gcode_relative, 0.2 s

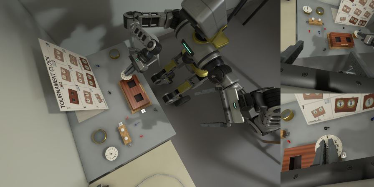R 495 -25 940, 76 0 -65, 1 -100 1, 7. L 328 332 1105, 69 -36 -63, -31 -93 20, 110. Base. Camera 595 317 1578, -17 -29 -94, -89 45 2

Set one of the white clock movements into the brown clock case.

T1 G91 G1 X-8.7 Y21.2 Z-9.9 A-0.1 B-0.1 C0.7 S0.0
